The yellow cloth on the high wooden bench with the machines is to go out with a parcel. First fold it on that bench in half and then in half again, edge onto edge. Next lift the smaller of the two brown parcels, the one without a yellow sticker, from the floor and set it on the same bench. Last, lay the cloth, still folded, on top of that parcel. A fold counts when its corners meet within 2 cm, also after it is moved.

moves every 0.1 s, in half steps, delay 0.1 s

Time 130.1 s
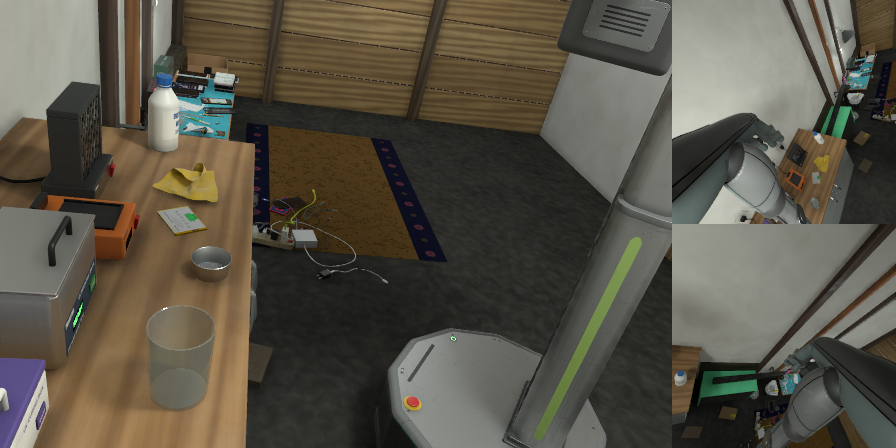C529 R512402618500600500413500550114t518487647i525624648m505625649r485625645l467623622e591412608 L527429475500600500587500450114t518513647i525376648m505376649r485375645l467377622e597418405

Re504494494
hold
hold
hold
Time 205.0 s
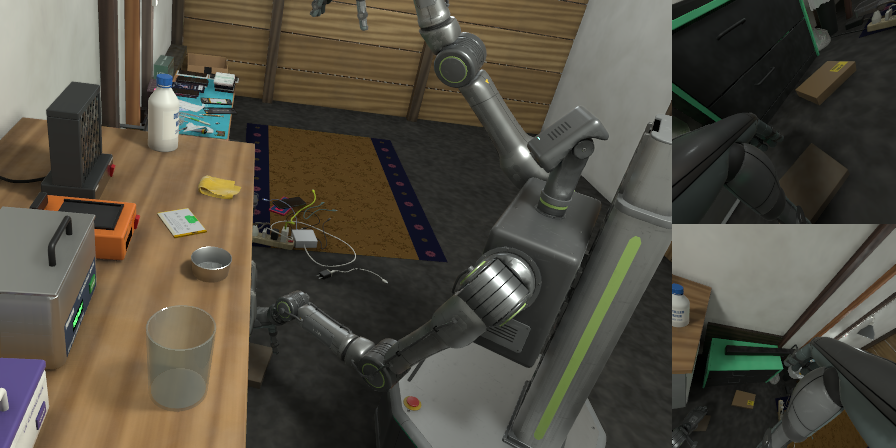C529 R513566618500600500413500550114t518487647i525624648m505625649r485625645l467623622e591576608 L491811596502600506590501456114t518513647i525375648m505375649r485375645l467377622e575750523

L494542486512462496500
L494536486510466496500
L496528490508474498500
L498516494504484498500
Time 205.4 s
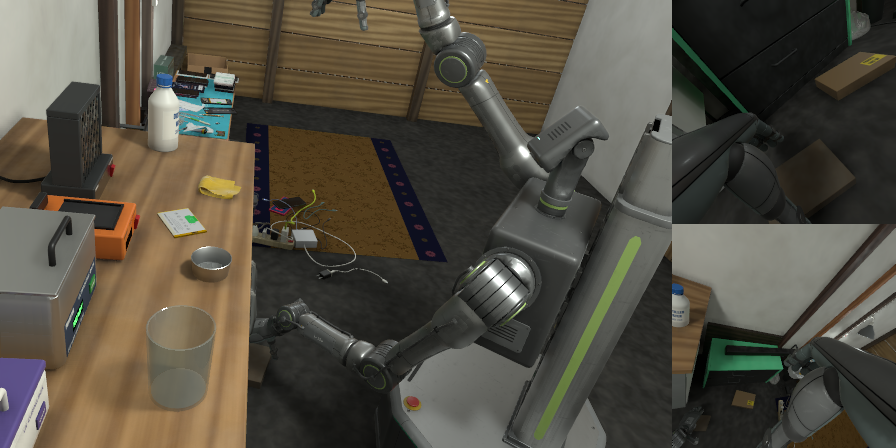C529 R513566618500600500413500550114t518487647i525624648m505625649r485625645l467623622e591576608 L490819594503599514597501478114t518513647i525375648m505375649r485375645l467377622e576751523

hold
hold
hold
hold
hold
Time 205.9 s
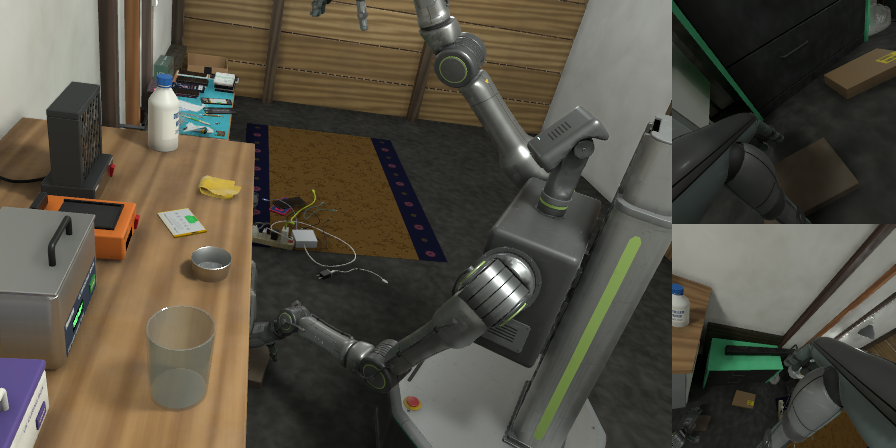C529 R513566618500600500413500550114t518487647i525624648m505625649r485625645l467623622e591576608 L489821594502599516599500484114t518513647i525375648m505375649r485375645l467377622e575750523

hold
L498498500
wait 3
L500524498
L500550498
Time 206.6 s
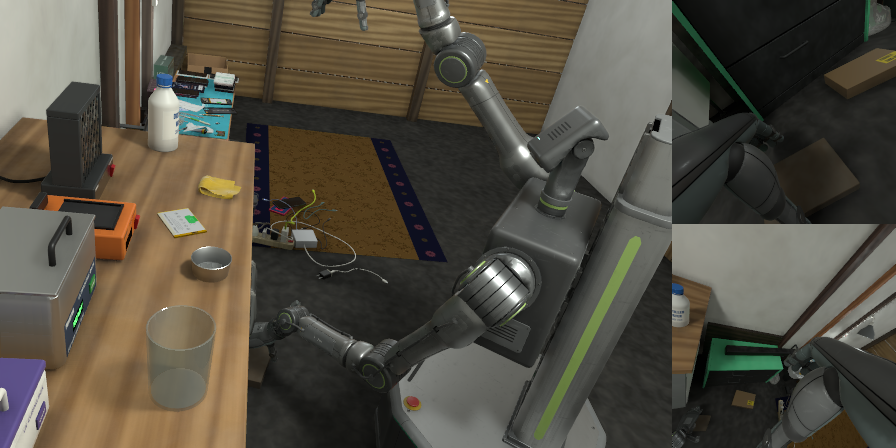C529 R513566618500600500413500550114t518487647i525624648m505625649r485625645l467623622e591576608 L489821594502599516599500484114t518513647i525375648m505375649r485375645l467377622e575750523

L500570498
L500568498
L502546498
hold
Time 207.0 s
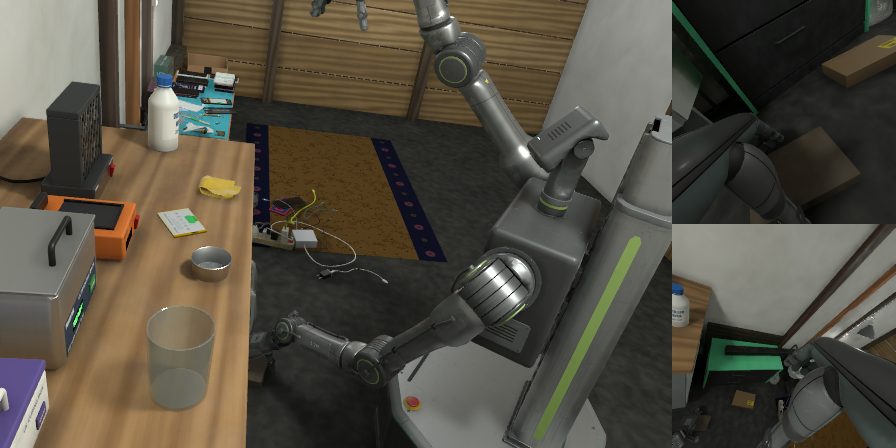C529 R513566618500600500413500550114t518487647i525624648m505625649r485625645l467623622e591576608 L489832593503599516599500484114t518513647i525375648m505375649r485375645l467377622e571748524

hold
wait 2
L500498500t500493501i500503501m500504500r500503500l500502501
Lt500491501i500505501m500505500r500505500l500504502
Ll500503501
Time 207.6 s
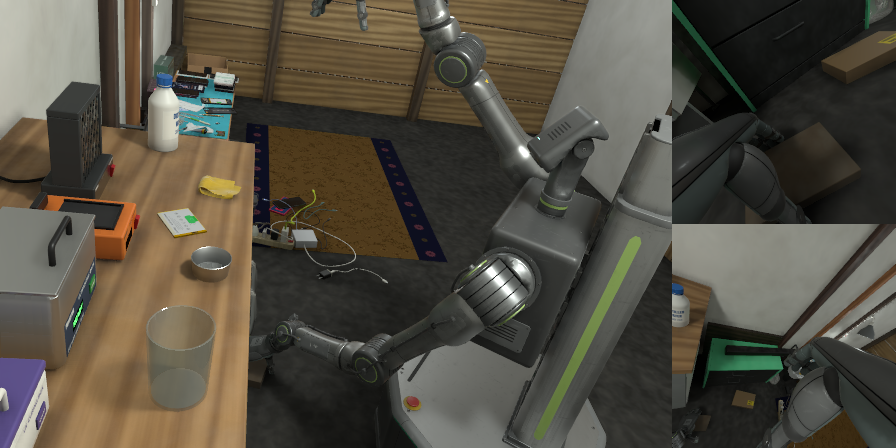C529 R513566618500600500413500550114t518487647i525624648m505625649r485625645l467623622e591576608 L489834593502599516599500484113t518509648i525377649m505377649r485377645l467379623e570748525

Lt500495500i500504500m500505500r500504500
Lt500495500i500504500m500504500r500504500
Lt500495500i500504500m500505500r500504500l500501501
Lt500495500i500504500m500505500r500504500l500504503
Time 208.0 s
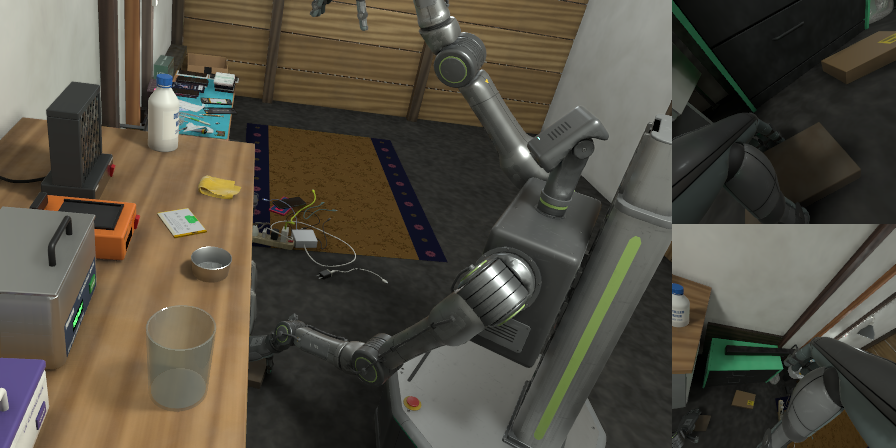C529 R513566618500600500413500550114t518487647i525624648m505625649r485625645l467623622e591576608 L489834593502599516599500484099t518501648i525384649m505383649r485383645l467381624e570748525

Lt500495500i500504500m500505500r500504500l500507504
Lt500495500i500504500m500505500r500504500l501500500
Lt500497500i501500500m500500499r500505500l500499500
Lt500493501i500501501m500501500l500501501
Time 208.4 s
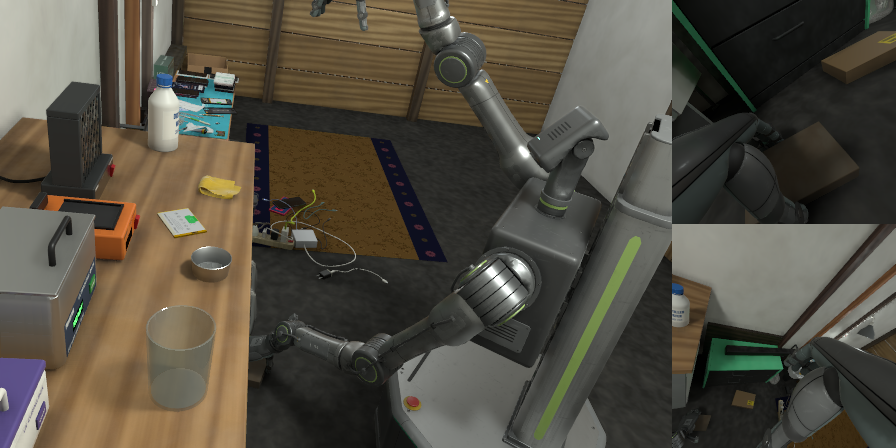C529 R513566618500600500413500550114t518487647i525624648m505625649r485625645l467623622e591576608 L489834593502599516599500484092t518498648i525388649m505388649r485387645l467384626e570748525

Lt500491501i500502501r500500499l500506502
Li500504500m500502500
Li500504500m500503500r500501500l500501501
Lt498492500r500502501
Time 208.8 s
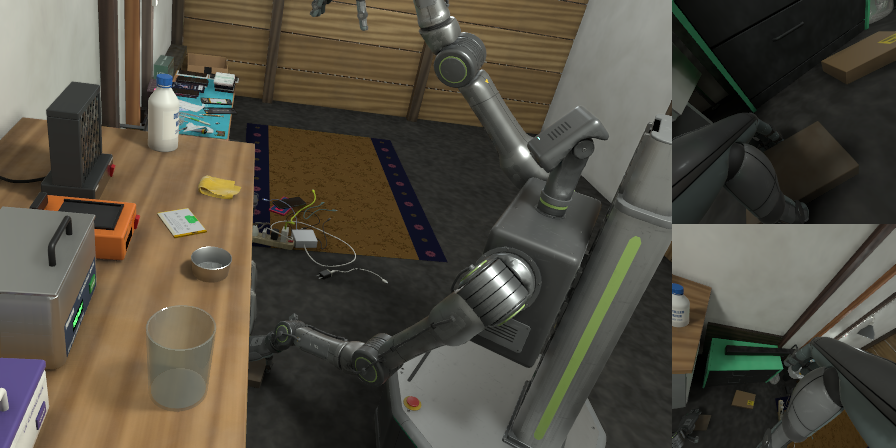C529 R513566618500600500413500550114t518487647i525624648m505625649r485625645l467623622e591576608 L489834593502599516599500484091t519497648i525388650m505388649r485388644l467390628e570748525

hold
hold
Lr500501500
L500492500
L500470500
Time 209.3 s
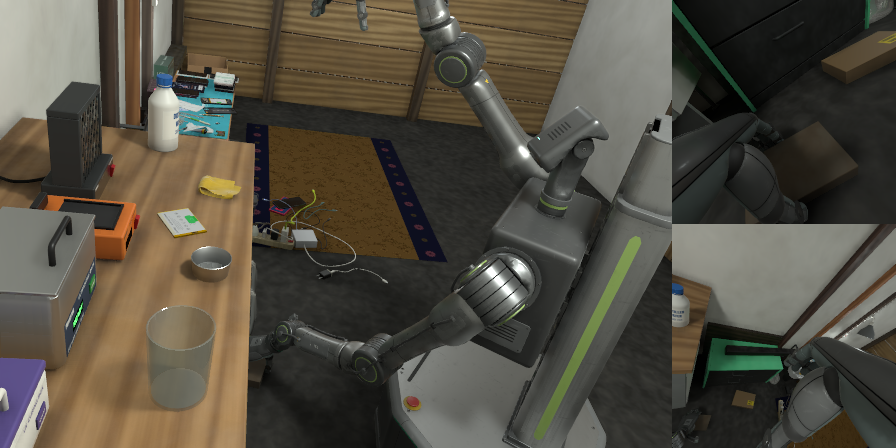C529 R513566618500600500413500550114t518487647i525624648m505625649r485625645l467623622e591576608 L489834593502599516599500484091t518496648i525388649m505388649r485388645l467388628e570748525

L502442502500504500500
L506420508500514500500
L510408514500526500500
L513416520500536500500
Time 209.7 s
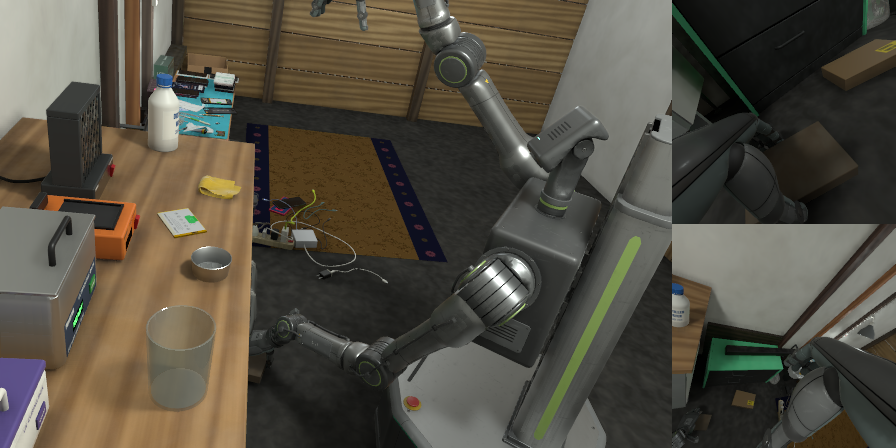C529 R513566618500600500413500550114t518487647i525624648m505625649r485625645l467623622e591576608 L489827594503599516598500482091t518496648i525388649m505388649r485388645l467388628e573750523

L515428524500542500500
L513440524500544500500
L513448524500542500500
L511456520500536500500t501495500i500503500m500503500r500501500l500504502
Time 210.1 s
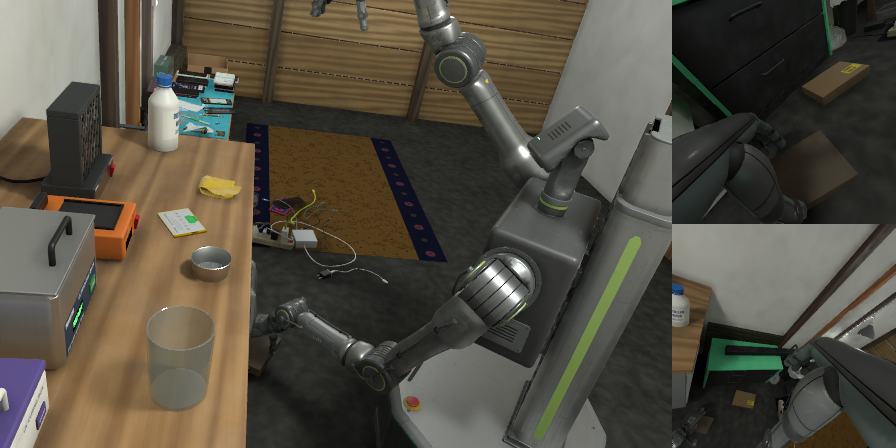C529 R513566618500600500413500550114t518487647i525624648m505625649r485625645l467623622e591576608 L492814598506599514592500461084t517492648i525390650m505389649r485389645l467389628e575751522

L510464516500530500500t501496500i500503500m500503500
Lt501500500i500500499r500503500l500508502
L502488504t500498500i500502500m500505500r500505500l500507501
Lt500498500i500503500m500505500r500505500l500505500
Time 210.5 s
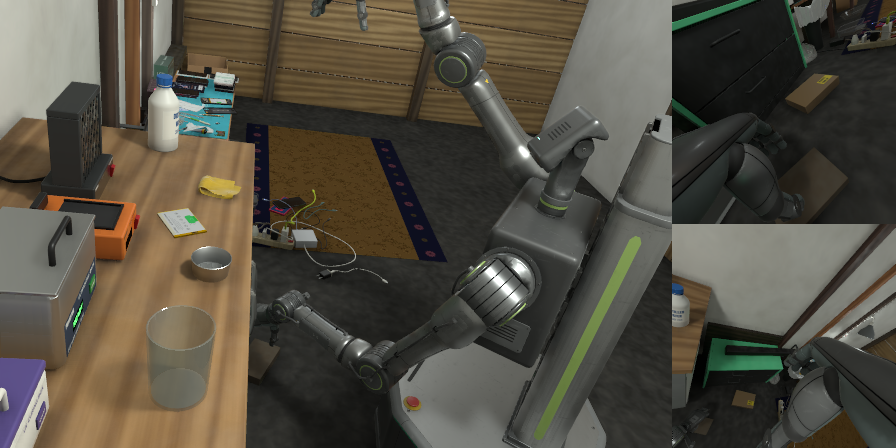C529 R513566618500600500413500550114t518487647i525624648m505625649r485625645l467623622e591576608 L493808600508599513583500444077t518487648i525393650m505392649r485390645l467394630e573750521

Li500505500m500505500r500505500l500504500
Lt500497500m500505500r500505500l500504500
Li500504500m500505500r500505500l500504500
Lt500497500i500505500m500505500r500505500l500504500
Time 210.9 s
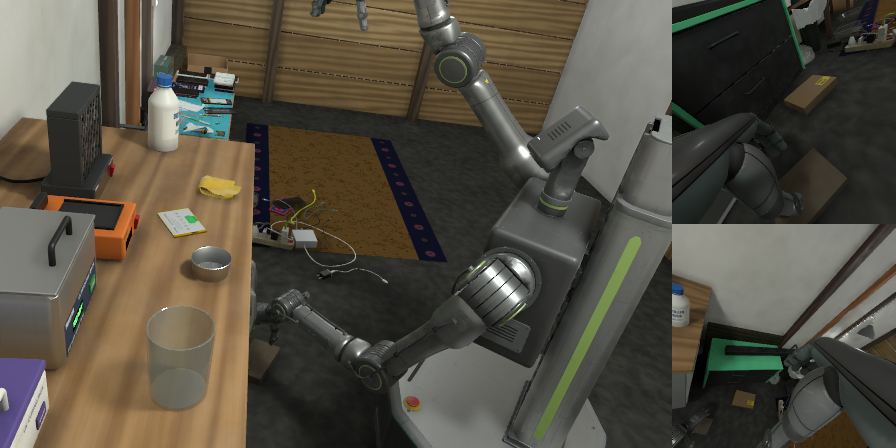C529 R513566618500600500413500550114t518487647i525624648m505625649r485625645l467623622e591576608 L494808601508599513583500444069t518485648i525397649m505398649r485397645l468401630e573750521

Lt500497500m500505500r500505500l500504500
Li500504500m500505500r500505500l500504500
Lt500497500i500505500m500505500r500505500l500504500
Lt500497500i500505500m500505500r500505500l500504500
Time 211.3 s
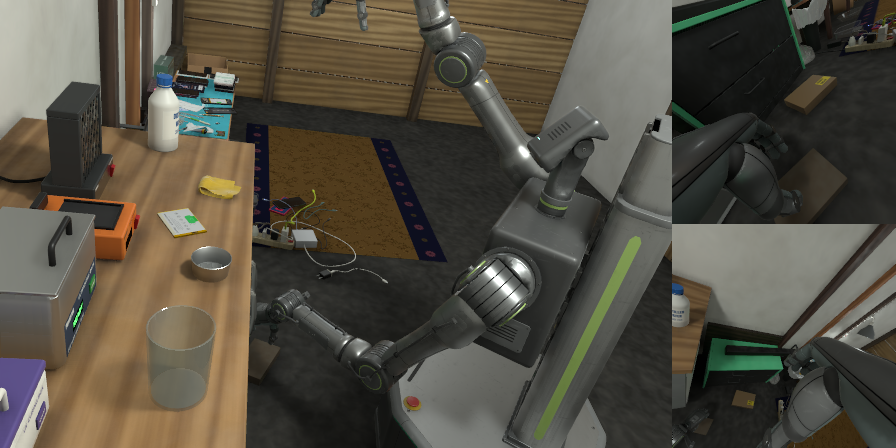C529 R513566618500600500413500550114t518487647i525624648m505625649r485625645l467623622e591576608 L494808601508599513583500444060t518481648i525402649m505405649r485403645l468406630e573750521

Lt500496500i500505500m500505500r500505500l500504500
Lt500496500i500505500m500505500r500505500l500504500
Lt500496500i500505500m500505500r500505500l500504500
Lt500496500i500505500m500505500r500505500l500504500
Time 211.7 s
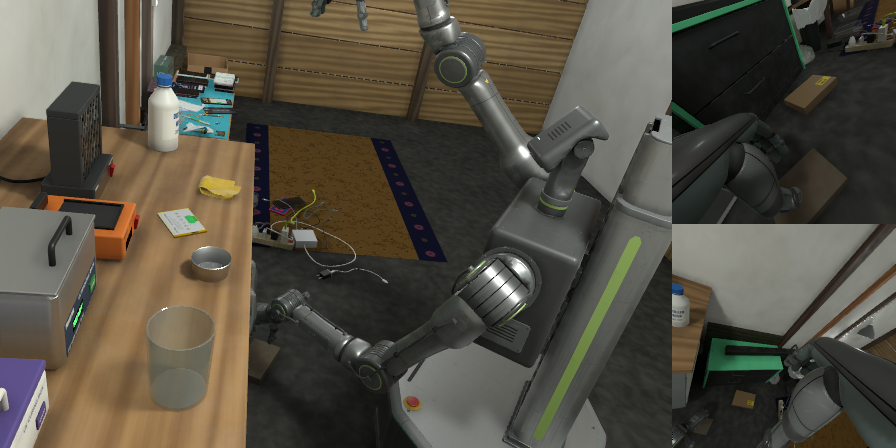C529 R513566618500600500413500550114t518487647i525624648m505625649r485625645l467623622e591576608 L494808601508599513583500444050t518477648i525408649m505411649r485410645l468411630e573750521

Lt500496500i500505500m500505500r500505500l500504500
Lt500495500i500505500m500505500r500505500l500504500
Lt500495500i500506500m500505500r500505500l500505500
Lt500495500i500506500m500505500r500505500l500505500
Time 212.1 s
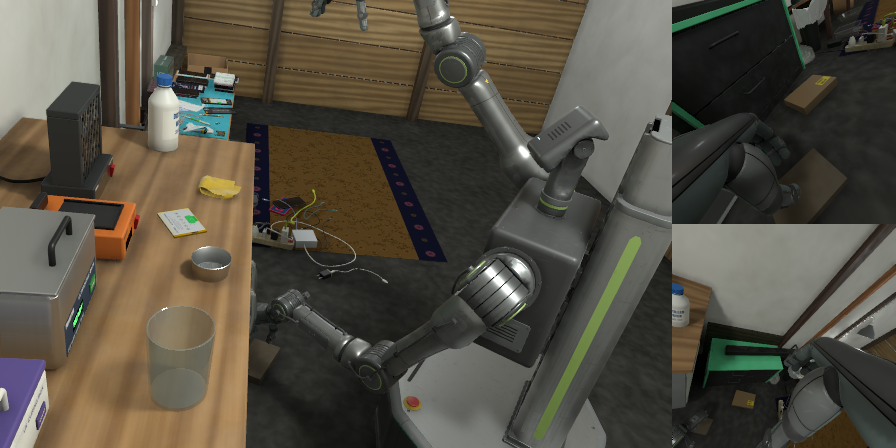C529 R513566618500600500413500550114t518487647i525624648m505625649r485625645l467623622e591576608 L494808601508599513583500444038t518473648i525415649m505418649r485416645l468416630e573750521

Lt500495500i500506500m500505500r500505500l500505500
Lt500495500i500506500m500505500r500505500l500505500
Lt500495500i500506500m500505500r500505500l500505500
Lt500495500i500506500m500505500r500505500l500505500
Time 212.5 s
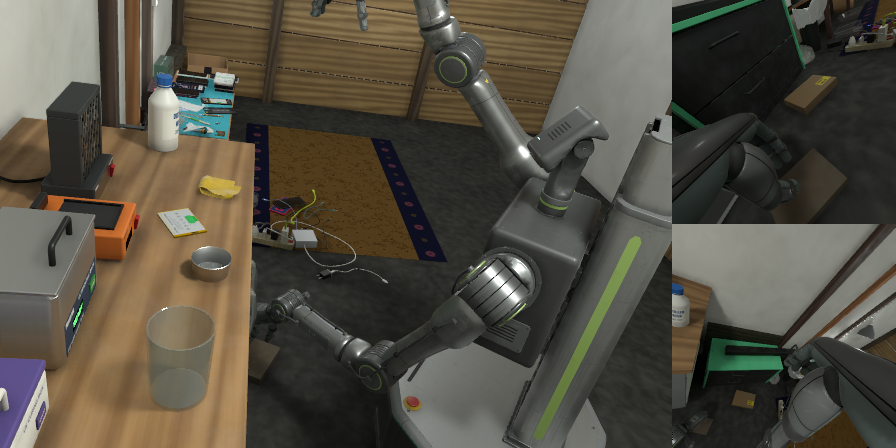C529 R513566618500600500413500550114t518487647i525624648m505625649r485625645l467623622e591576608 L494808601508599513583500444025t518466648i525422649m505424649r485422645l468423630e573750521

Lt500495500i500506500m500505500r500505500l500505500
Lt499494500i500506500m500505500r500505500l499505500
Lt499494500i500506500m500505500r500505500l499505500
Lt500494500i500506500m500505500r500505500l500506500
